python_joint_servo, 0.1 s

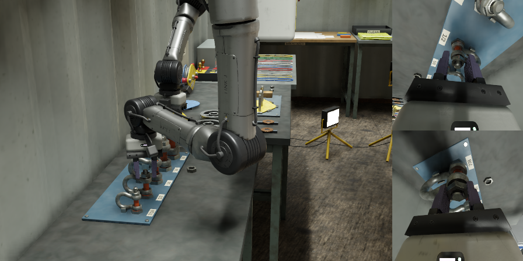R joints 71 55 -130 121 44 -53 -172, 294 -282 126, 0 0 -100, -98 21 0, 38. L joints -6 0 -36 104 -4 -99 142, 294 26 83, 0 0 -100, 95 30 0, 34. Torso joints 761. Base. Camera -77 1221 597, 18 -94 -31, -98 -18 -2
right.servo_j([1.235, 0.958, -2.261, 2.106, 0.765, -0.930, -2.999])
right.gripper.move(0.038)
left.servo_j([-0.103, -0.007, -0.620, 1.816, -0.065, -1.735, 2.479])
left.gripper.move(0.034)
torso.move(0.761)
base.move(0.000, 0.000, 0.000)

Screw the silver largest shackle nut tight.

right.servo_j([1.235, 0.958, -2.260, 2.106, 0.765, -0.930, -2.997])
right.gripper.move(0.000)
left.servo_j([-0.103, -0.007, -0.620, 1.816, -0.064, -1.735, 2.477])
left.gripper.move(0.000)
